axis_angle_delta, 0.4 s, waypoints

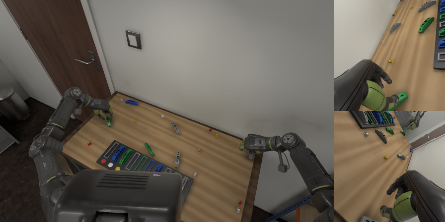R 555 -288 95, 28 7 -96, -4 100 6, 15, tips 15 26 125, 15 69 126, 7 43 74, -10 41 66, -22 39 60. L 514 476 95, 1 -4 -100, -56 83 -4, 15, tips 15 -25 124, 15 -68 126, 7 -43 74, -10 -40 66, -21 -39 59. Base. Camera 8 -79 883, 63 23 -74, 33 -94 -1

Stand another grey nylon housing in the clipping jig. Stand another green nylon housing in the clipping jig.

right position: 4.1 -4.2 -1.7; rotation: -0.11 -0.68 0.72 4.0; thumb: 0.0 0.0 0.0; index: 0.0 0.0 0.0; middle: 0.0 0.0 0.0; ring: 0.0 0.0 0.0; little: 0.1 0.0 0.0
left position: 2.6 2.5 -1.6; rotation: 0.05 0.01 1.00 8.2; gripper: 1.5; thumb: 0.0 0.0 0.0; index: 0.0 0.0 0.0; middle: 0.0 0.0 0.0; ring: 0.0 -0.1 -0.1; little: 0.0 0.0 0.0
base: 0.0 0.0 0.0
